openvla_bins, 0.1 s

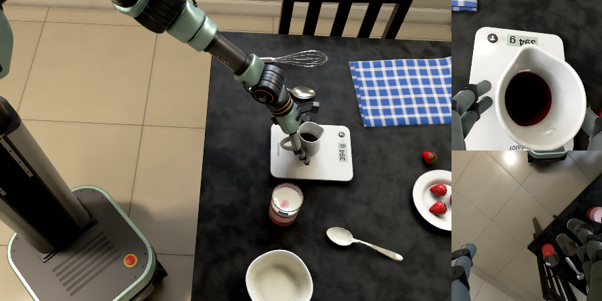R -255 512 610, -1 46 89, 74 -59 32, 126, tips 0 -75 146, 12 74 147, -12 74 147. L 212 -21 1279, 49 56 67, -11 80 -59, 92, tips 0 56 146, 12 -53 147, -12 -53 147. Camera 1182, 0 -46 -89

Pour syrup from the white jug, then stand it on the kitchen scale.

128 128 128 128 128 128 255 128 128 128 128 128 128 128 128 128 128 128 128 128 128 128 255 128 129 128 128 128 128 128 127 128
